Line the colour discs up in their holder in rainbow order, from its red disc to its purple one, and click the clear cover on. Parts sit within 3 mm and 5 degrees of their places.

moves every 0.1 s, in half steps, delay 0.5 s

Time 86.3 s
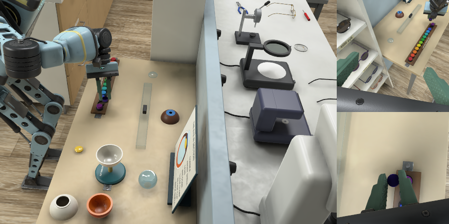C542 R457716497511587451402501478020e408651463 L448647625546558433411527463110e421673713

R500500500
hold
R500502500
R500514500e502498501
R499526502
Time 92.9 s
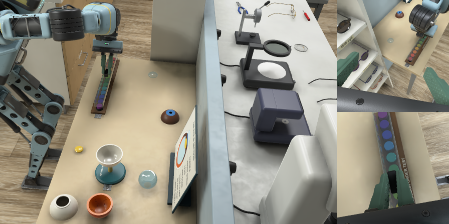C542 R455716535497585447400500506013e432641496 L448647625546558433411527463110e421673713

R495502494500500500500
R491502496
R490502500
R497502508
R503502509
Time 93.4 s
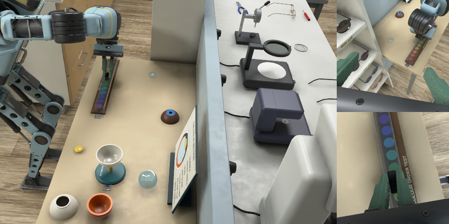C542 R455720535497585448400500506013e433644497 L448647625546558433411527463110e421673713

R507500505
R508500496
R503500492
R498500492
R495500497
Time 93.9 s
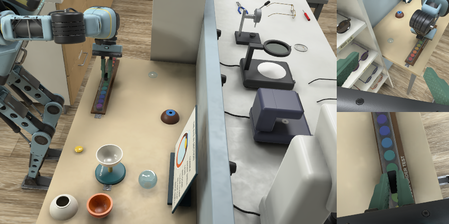C542 R454720535497585448400500506013e433644496 L448647625546558433411527463110e421673713

R494500501
R497502501
R503504499
hold
hold
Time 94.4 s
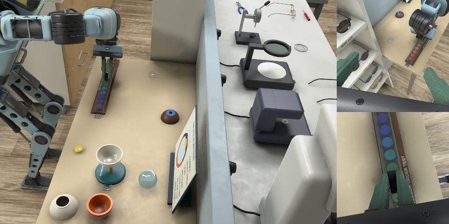C542 R455720535497586448400500505013e433644496 L448647625546558433411527463110e421673713

hold
R500510500
R500518500
R500524500
R500530500
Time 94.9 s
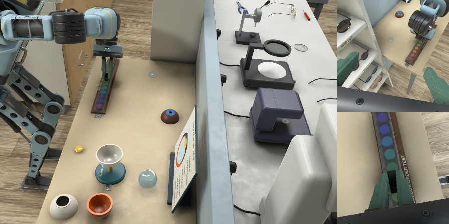C542 R455721535497585447400500506013e434645497 L448647625546558433411527463110e421673713

R501530498
R501528498
R501518498
R501508498
R501502498
R501498498e495490494
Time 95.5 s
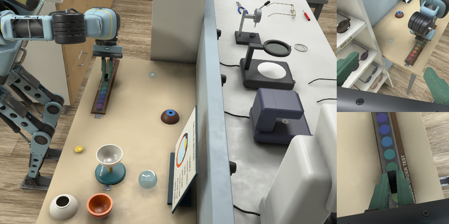C542 R455721535497584446400501506013e434645497 L447647625546558433411527463110e421673713

R501496498
hold
hold
R500498500503500499523
R502494501503500499540
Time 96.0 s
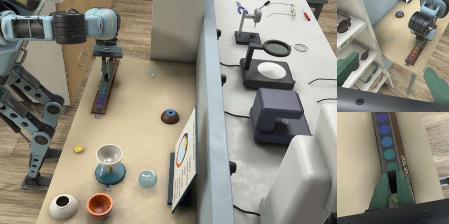C542 R455721535497584446400500506013e434645497 L448647625546558433411527463110e421674713

R501474503502500501535
R501450506
R501428520e487448515
R502416536e486432534
R503416548e489440544
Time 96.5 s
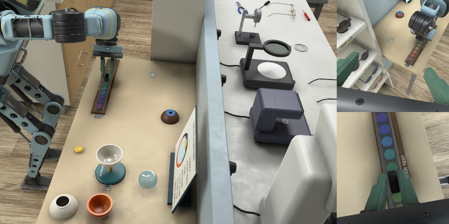C542 R455721535497585447400500506029e434644497 L448647625546558433411527463110e421673713

R502424553
R502440546e492460543
R502458533e488462538
R500478517e491476523
hold
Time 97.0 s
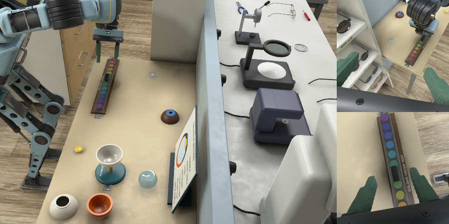C542 R455703541497585448400500506056e431633501 L448647625546558433411527463110e421673713

hold
hold
R500500500
hold
hold
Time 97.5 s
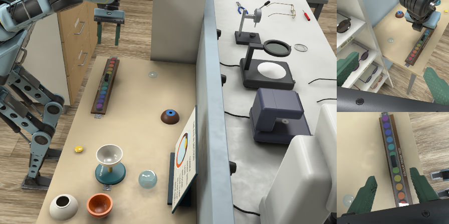C542 R455691550496585448400499506056e429623511 L448647625546558433411527463110e421674713

hold
hold
hold
hold
hold
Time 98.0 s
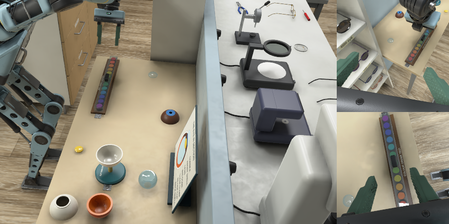C542 R456691550496585448400499506056e429623511 L448647625546558433411527463110e421673713

hold
hold
hold
hold
hold
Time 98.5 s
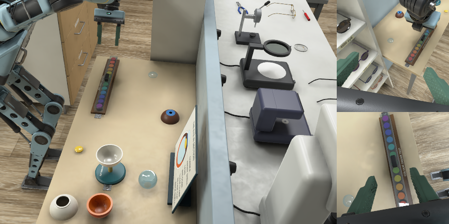C542 R456691550496585448400499506056e429623511 L448647625546558433411527463110e421673713

done
